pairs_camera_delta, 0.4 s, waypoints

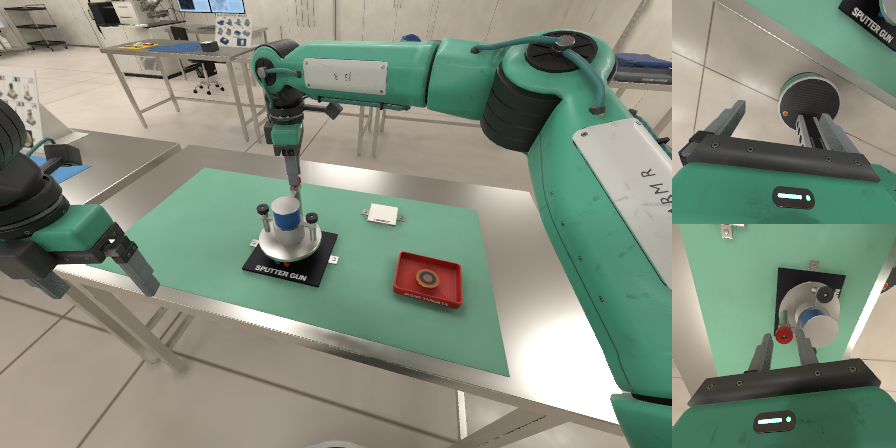R -92 -110 580, 1 74 67, 2 67 -74, 34. L -307 82 346, 0 74 68, 100 -2 2, 110. Camera 502, 0 -74 -68

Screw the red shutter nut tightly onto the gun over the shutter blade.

R: position x=+41 y=-15 z=-57 rotation rx=-0.1 ry=-17.7 rz=-15.9 grip=+74 | L: position x=+0 y=+0 z=+0 rotation rx=+0.1 ry=+0.0 rz=+0.0
